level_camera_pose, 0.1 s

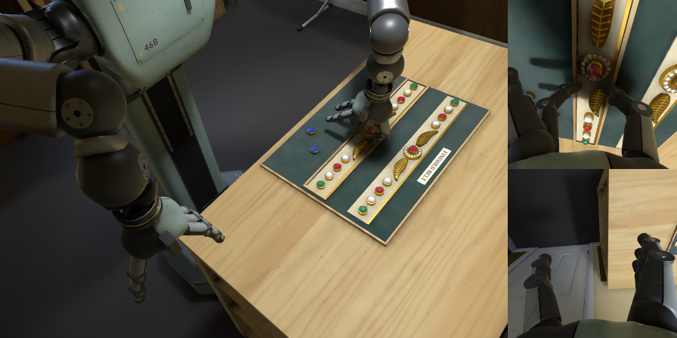R -209 559 271, 0 100 0, 69 0 72, 126, tips 0 -75 145, 23 74 147, 0 74 147, -23 74 147. L 178 783 699, -9 99 8, 74 12 -66, 29, tips 0 24 145, 23 -102 129, 0 -23 147, -23 -100 131. Base. Camera 822, -12 78 61, 99 15 0
R448640318500600500569500572126t500500500i500500500m500500500r500500500 L544696425491599508574512434029t500500500i500500500m500500500r500500500 B500500500

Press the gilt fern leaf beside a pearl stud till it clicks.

L544696425492599508574512434029i500499499m500499500r500497497
